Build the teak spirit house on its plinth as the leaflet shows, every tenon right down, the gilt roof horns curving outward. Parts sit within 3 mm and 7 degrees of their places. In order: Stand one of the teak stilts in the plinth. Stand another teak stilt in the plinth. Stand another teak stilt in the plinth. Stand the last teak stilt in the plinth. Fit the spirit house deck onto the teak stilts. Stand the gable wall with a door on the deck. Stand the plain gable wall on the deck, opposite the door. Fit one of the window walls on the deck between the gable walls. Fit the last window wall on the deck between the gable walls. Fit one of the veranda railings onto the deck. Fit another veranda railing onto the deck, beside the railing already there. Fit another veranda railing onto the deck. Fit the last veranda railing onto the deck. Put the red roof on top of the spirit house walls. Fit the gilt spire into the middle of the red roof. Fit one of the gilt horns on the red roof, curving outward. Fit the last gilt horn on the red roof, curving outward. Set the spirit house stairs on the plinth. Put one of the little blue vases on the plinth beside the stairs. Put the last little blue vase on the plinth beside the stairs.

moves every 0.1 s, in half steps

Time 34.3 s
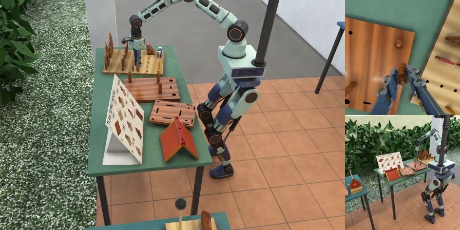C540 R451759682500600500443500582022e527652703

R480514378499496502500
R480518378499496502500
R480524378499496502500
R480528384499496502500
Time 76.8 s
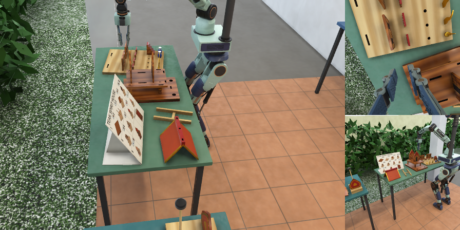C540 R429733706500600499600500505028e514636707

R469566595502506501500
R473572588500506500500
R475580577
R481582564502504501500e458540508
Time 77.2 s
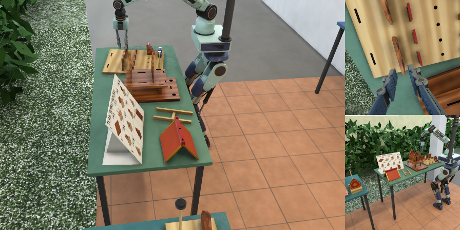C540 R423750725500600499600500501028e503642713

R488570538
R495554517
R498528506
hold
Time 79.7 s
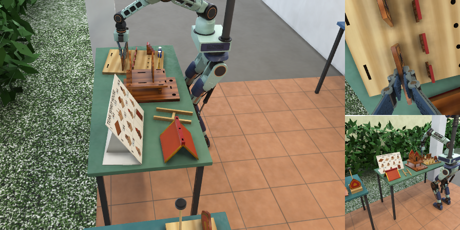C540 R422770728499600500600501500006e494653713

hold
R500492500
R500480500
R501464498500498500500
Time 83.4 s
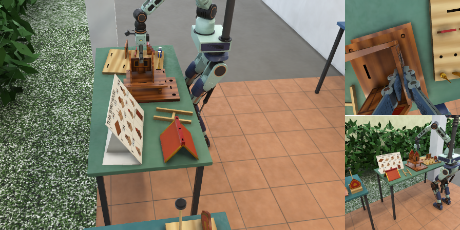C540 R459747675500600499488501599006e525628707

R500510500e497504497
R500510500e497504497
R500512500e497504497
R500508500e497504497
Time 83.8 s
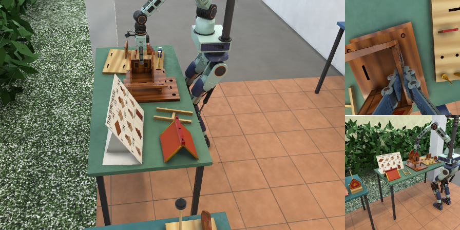C540 R459749675499600499488501599006e524629706

R500506500
hold
hold
R500500500
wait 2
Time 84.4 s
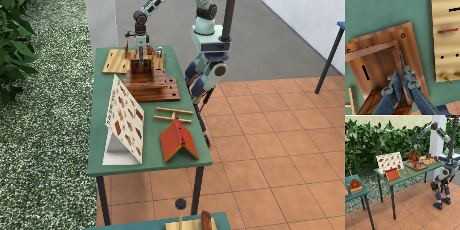C540 R459749675499600499488501599006e524629706

hold
R500500500500500500521
hold
hold
hold
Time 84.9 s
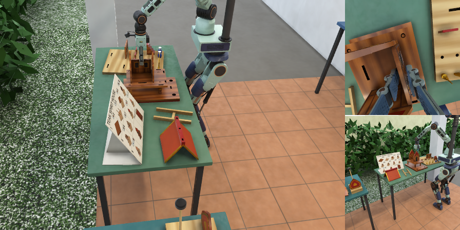C540 R459749675499600499488501599027e524629706

hold
hold
R500496500
R500486500
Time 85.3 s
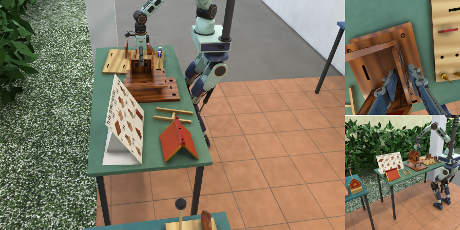C540 R459748675499600499488501599027e525629707

R500464500
R500434500
R493428520500496500500
R475456568500486500500
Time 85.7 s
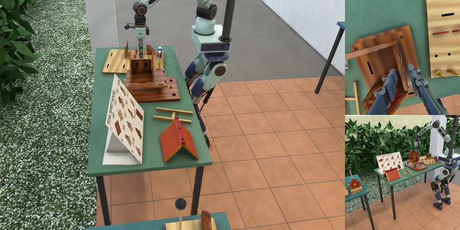C540 R458737676499600499486501599028e528624711

R456490610501472498500
R451510625501456498500
R453518623500444500500
R454520622500440500500
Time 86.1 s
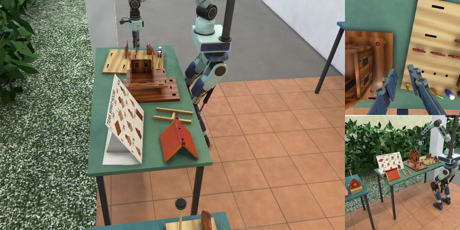C540 R447738705500600499451501587028e521621723

R452520621500438500500e458506545
R454524619500436500500
R455526618502438501500
R453528623502436501500
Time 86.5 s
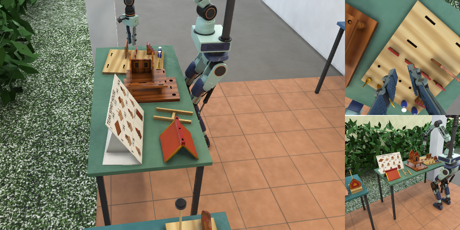C540 R437743732500600499417501556028e511623734

R452530621502436501500
R452534621502436501500
R456536613500442503500
R457542612500450503500
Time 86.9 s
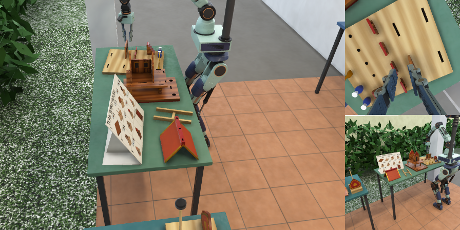C540 R426751758500600500401500513028e500630749

R462546595499464502500
R474544563500480500500
R488536535502492501500
R495516512
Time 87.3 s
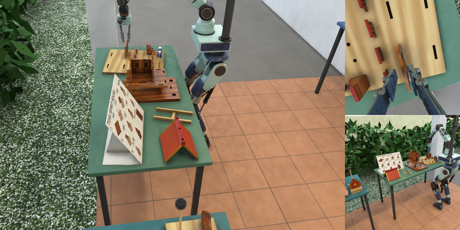C540 R422759771500600499400500500028e492638758

R497504503
hold
R501500498
R500504500e499502492
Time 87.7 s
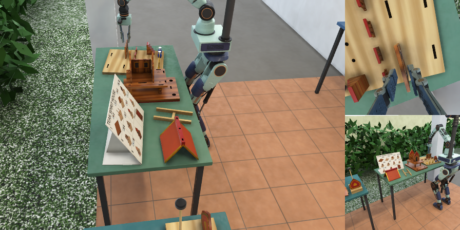C540 R421759771499600500400499500028e492638758

R499514502
R499528502502500501500
R499536502
R500538500
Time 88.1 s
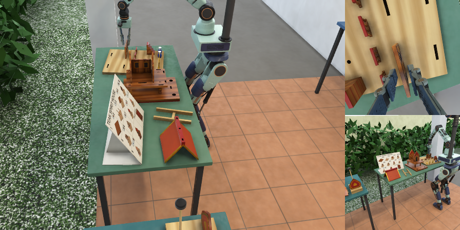C540 R421766771499600500400499500028e490641757

R502534501
R500524500
R500512500
hold
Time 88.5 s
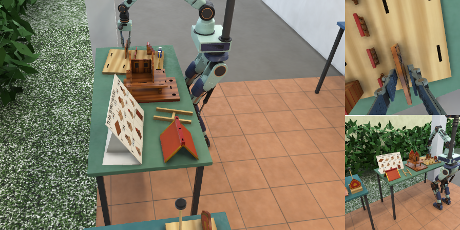C540 R421770771499600500400499500028e488644758

hold
R500498500500500500472
hold
hold
hold
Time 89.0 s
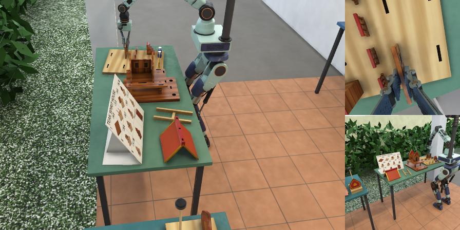C540 R421770771499600500400499500007e488643758

hold
hold
hold
R500490500
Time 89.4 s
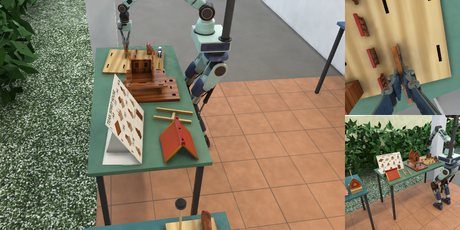C540 R421770771499600500400499500006e488643758

R500478500
R501462496
R502452489500502500500
R508436464500508500500
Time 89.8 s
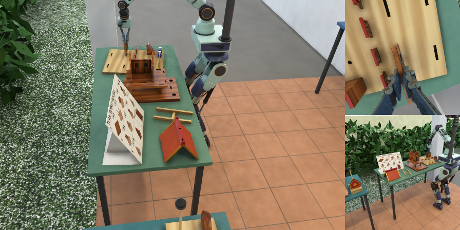C540 R421764770499600500400499500006e491639757

R516426434501518498500
R523420414501530498500
R527424409500540497500
R528424408498546499500
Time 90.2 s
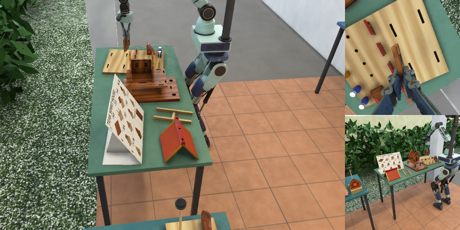C540 R425748755499600501402498518006e501629747

R529426406498548499500e552466447
R531424405498548499500
R534426404501548498500
R534426407501550498500
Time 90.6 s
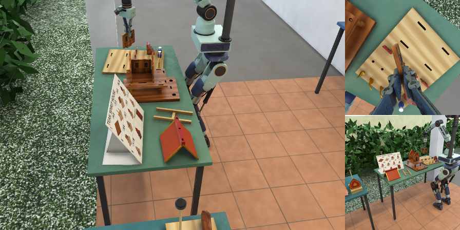C540 R432731735499600500414499551006e513621736

R534426404498550499500
R535428406498550499500
R536428404498550499500
R538432403500550500500
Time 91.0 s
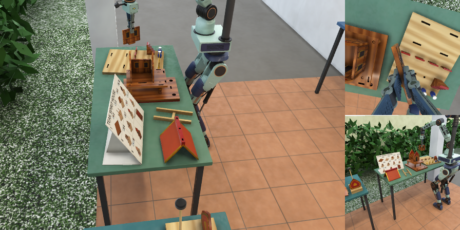C540 R441713711500600500444500583006e523617731

R538436403500548500500
R539440398498546499500
R539444396498544499500
R540452391500536500500
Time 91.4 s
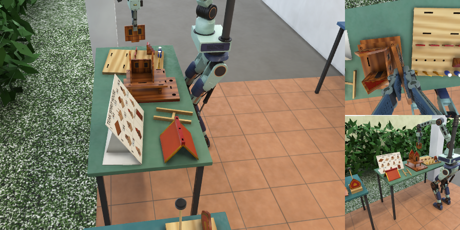C540 R449700691500600500472500596006e529617724

R540464388500524500500e513512455
R541480384498514499500e508520448
R538500384
R534526386
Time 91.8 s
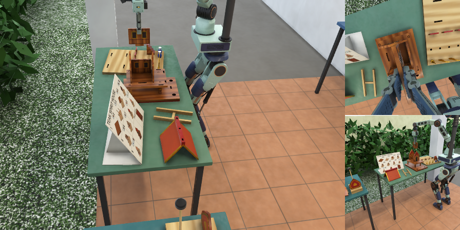C540 R458694666500600500488500599006e530621713

R529552398499500502500
R520578411
R514596424
R506612444
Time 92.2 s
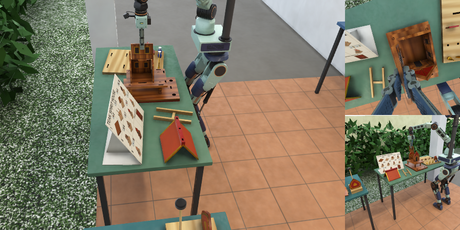C540 R464710643500600500488500599006e528630702

R500618460
R496616483
R495612503
R494586516
